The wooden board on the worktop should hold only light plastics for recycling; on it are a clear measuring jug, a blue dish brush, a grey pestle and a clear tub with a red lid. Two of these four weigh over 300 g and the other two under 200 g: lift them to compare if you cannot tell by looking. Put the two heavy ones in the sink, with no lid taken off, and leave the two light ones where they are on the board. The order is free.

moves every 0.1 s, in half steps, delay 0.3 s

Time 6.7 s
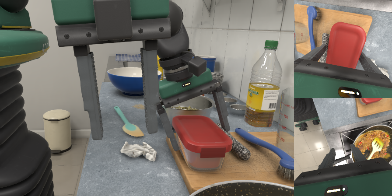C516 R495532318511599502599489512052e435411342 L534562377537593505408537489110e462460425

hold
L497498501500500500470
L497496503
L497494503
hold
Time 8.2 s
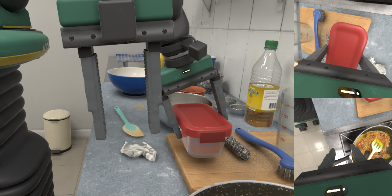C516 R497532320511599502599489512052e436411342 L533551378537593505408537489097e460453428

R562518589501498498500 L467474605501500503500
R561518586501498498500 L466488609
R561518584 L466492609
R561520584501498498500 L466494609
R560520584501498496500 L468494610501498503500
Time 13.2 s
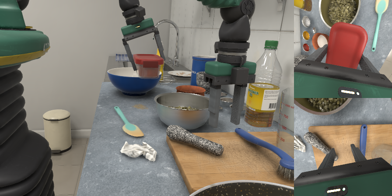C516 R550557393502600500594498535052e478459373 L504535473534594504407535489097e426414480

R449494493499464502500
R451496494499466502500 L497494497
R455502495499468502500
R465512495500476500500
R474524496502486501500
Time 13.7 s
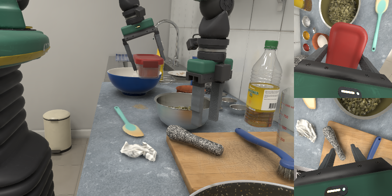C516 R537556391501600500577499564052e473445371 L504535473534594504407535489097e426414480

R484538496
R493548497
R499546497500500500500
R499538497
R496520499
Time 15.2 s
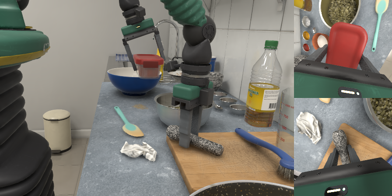C516 R530570391500600500564500577031e475449370 L505535473534594504407535489097e426415480

R489426500
R483406506
R479402515501504498500
R477410525501512496500
R477426532502520494500
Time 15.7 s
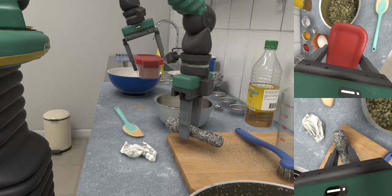C516 R529563390500600500564500577031e472443369 L505535473534594504407534489097e426414480

R480436535506528491500
R478444541506532490500
R474448544506532490500
R473450547506532491500
R472450549506534491500
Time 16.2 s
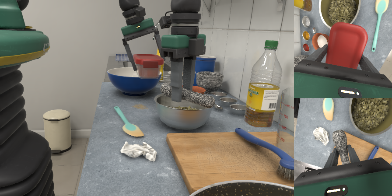C516 R524542397505600502574495567031e461428371 L505535473534594504407535489097e426415480

R474450550506534490500e455474532
R473450552506532490500
R472452549506532490500
R473454547504532489500
R478458541504528491500
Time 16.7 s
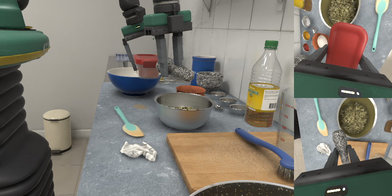C516 R518530410515599504590484540031e448419377 L505535473534594504407534489097e427414480

R481466531505522493500
R486476518503514497500
hold
hold
R499496497501500498500
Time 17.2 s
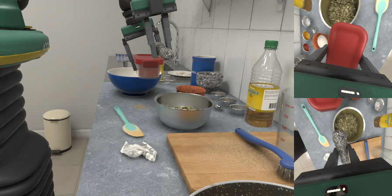C516 R512519423525597503596475514031e438414383 L504535473534594504407535489097e427414480

hold
R495494496
R495494496
Re510504491
Re517504485
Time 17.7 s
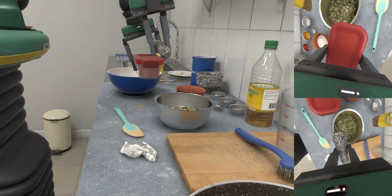C516 R512519424526597503596474512031e437414383 L505535473534594504407535489097e427414480

Re517502483
hold
hold
hold
hold
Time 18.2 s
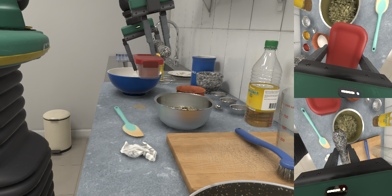C516 R512518424526597503596474512031e439414380 L505535473534594504407535489097e427415480

B500501500
B500504500
B500509500
B500514500
B500518500
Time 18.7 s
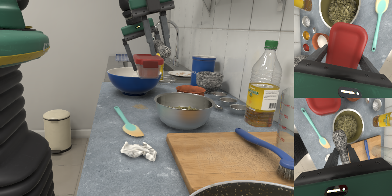C516 R511519424526597503596474512031e439414380 L505535473534594504407535489097e427414481

B499521500
B499525500
B499529500
B500533500
B499537501
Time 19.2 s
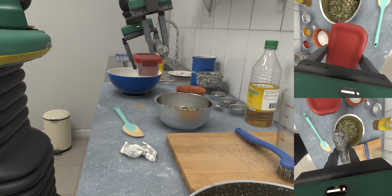C516 R511519431526597503596474512031e438414388 L504535481534594504407534489097e425414489

B499541501
B499544500
B499547500
B499550501
B499553501
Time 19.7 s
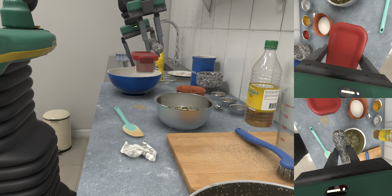C516 R508519450526597503596474512031e435414407 L501535500534594504407534489097e423415508

B499556500
B499559500
B499562500
B498564501
B498566501
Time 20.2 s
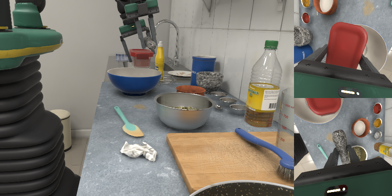C516 R504519479526597503596474512031e431414436 L497535529534594504407535489097e419414536

B499567500
B499569500
B498570501
B498572501
B499573500
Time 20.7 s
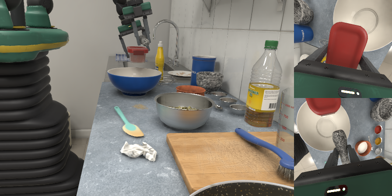C516 R498518516526597503596474512031e426414472 L491535565534594504407535488097e413414572

B499573500
B498573501
B498574501
B498574501
B499573501
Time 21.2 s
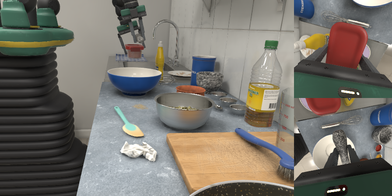C516 R493518556526597503596474512031e421414512 L486535605534594504407535488097e408414612

B499572500
B498572500
B498571501
B499570501
B499568500
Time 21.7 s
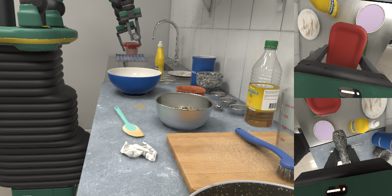C516 R487518597526597503596474513031e415414552 L479535647534594504407535488097e401414653

B498567500
B498565501
B499562501
B499560500
B499558500
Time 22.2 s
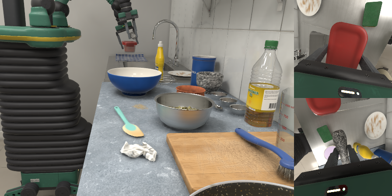C516 R481519636526597503596474513031e409414591 L473535685534594504407534488097e395414691

B499555501
B499552501
B499549500
B499545500
B499542500
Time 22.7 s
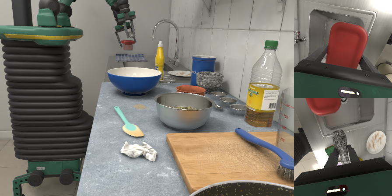C516 R476519669526597503596474513031e404414624 L468535718534594504407535488097e390414724

B499539500
B499535500
B499531501
B500528501
B500524500
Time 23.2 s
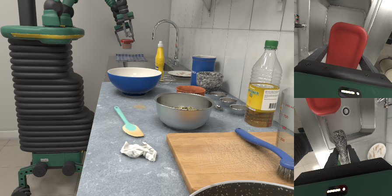C516 R472519694526597503596474513031e400414648 L464535743534594504407535488097e386414749

B499519500
B499515500
B500511500
B500507500
hold
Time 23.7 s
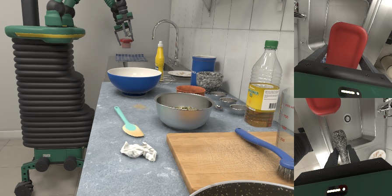C516 R470519709526597503596474513031e398414663 L462535758534594504407534487097e384414763

hold
hold
hold
hold
R497498501 L499496502
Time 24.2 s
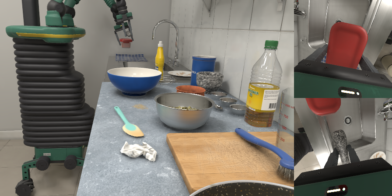C516 R469519712526597503596474513031e397414666 L462535761534594504407535487097e384414766

R508520501499500502500 L516508502
R519548501 L535522503
R532574502500500504500 L554536504
R538588502500502506500 L568544507
R538594502500502506500 L570552508
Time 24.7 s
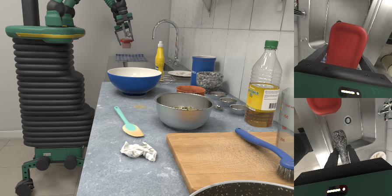C516 R470520711525597503596475513031e399415667 L463536761534594505407535487097e385416767

R536594501500500504500 L566556507501502498500
R532592502500500504500 L556560505
R528594500500502504500 L550566505
R525596501501500503500 L542572503
R523598501501500503500 L534578501
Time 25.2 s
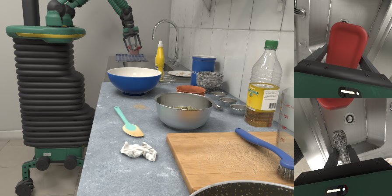C516 R480545713519598502597481513031e415430674 L480550764534594504407534488097e402430771

R520598499 L526582499
R515598500 L515584500
R509600499 L507584498
R507600498 L503586497
R505600498 L501584496
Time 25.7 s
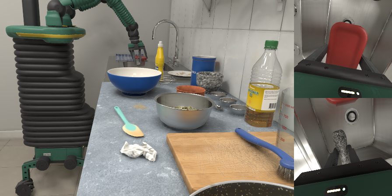C516 R488572714515599502598485512031e427453678 L492572765534594504407534488097e416450771

R503598497 L501580496e520582493
R503590499 L501568496e511574500
R503576499 L498554499
R501554498 L497536497
R497534497 L497524497
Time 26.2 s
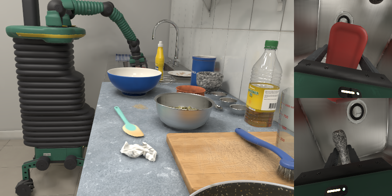C516 R490601714515599502598485512031e432479681 L494597765534594504407534488097e423470768

R496524499 L497518497
R496522499 L496516499
R496512499 L494508498
hold
hold
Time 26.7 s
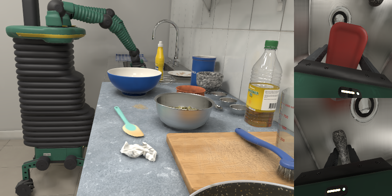C516 R491616714515599502598484512031e430496681 L495609765534594504407534488097e424481767

hold
R496496499500500500521 L499498497500500500513
hold
R497496497 L499496497
R495496496 L499494497
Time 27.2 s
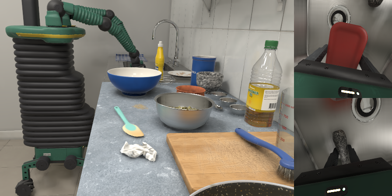C516 R491618714516599502598484512031e429499680 L494610765534594504407534488097e424483767

hold
R497490497 L496488499
R493466497 L488470497
R489438496 L480448496
R484412496 L472424493
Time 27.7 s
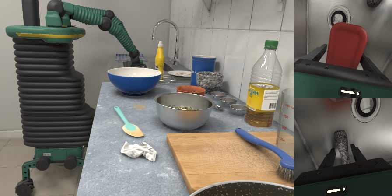C516 R491618714515599502598484512052e430499680 L495610765534594504407534488110e424483767

R481396495 L464408492
R481388495 L462402492
R481386495 L464402492
R482386497 L467402491
R482388497 L468402494
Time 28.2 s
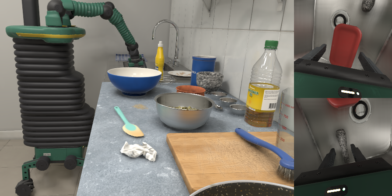C516 R488601714516599502598484512052e431477682 L490595765535594504407535488110e423465764

R482390497 L470404495
R484396496 L472408495
R486414497 L476424495
R489436496 L481446493
R494464498 L491472494
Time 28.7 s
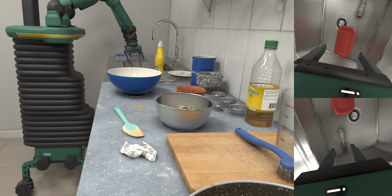C516 R484572713516599502598483512052e426450679 L482570764535594504407535488110e413441765

L497490497
hold
R499498497 L498498499
hold
hold
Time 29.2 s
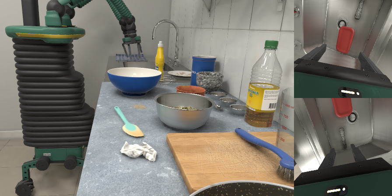C516 R482558713516599502598484512052e422441676 L478558763534594504407535488110e406433768

hold
hold
hold
hold
hold
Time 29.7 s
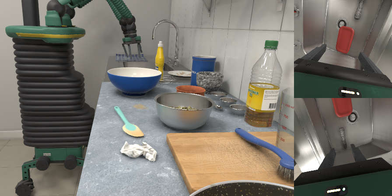C516 R482558713516599502598484512052e422441676 L478558763534594504407534488110e406433768

hold
hold
hold
hold
hold
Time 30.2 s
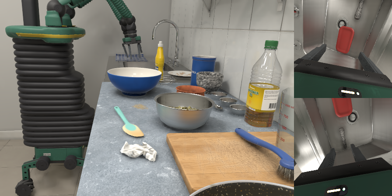C516 R482558713516599502598484512052e422441676 L478558763534594504407534488110e406433768

hold
hold
hold
hold
hold
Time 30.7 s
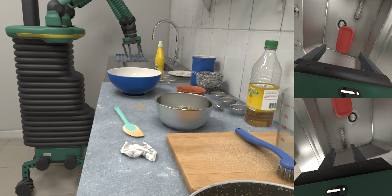C516 R482558713516599502598484512052e422441676 L478558763534594504407534488110e406433768

done
